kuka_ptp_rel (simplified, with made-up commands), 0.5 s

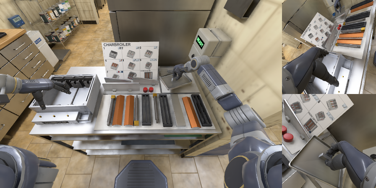R joints 38 63 -64 61 54 -59 -5, 672 -255 114, 3 -4 -100, 95 32 1, 7, tips 15 37 124, 23 58 125, 6 59 125, -10 42 56, -22 42 51. L joints 87 63 -55 98 89 -96 -38, 400 399 236, 0 -1 -100, -76 64 -1, 96, tips 15 12 123, 21 -106 124, 4 -106 125, -13 -107 122, -28 -104 102. Torso joints 675. Base. Head 0 52. Camera 109 -1 649, 61 0 -79, 0 -100 0

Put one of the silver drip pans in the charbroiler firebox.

R: PTP_REL {A1 -9.98, A2 8.96, A3 2.36, A4 1.87, A5 9.17, A6 -8.10, A7 -9.16}
R: GRIP(0.0)
L: PTP_REL {A1 -0.08, A2 0.15, A3 0.08, A4 0.21, A5 0.07, A6 -0.04, A7 0.32}
SET_torso({t1 -0.9})
